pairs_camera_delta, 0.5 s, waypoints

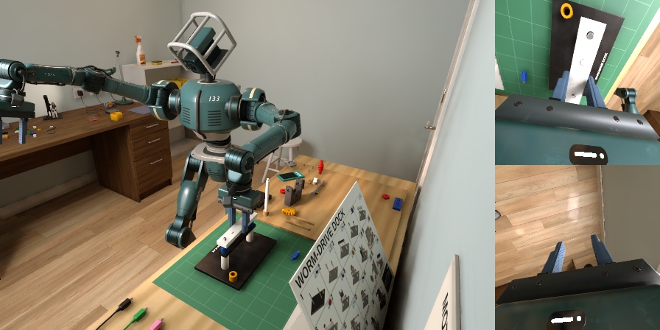R -732 -77 929, -17 97 20, -50 9 -86, 50. L -25 176 866, -2 90 43, -86 -23 45, 31. Base. Camera 637, 3 -91 -42

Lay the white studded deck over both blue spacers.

R: position x=+0 y=+1 z=+0 | L: position x=-2 y=+0 z=+2 rotation rx=-0.2 ry=-0.3 rz=-0.5 grip=-29 | base forward=+0 left=+0 turn_left=+0.0
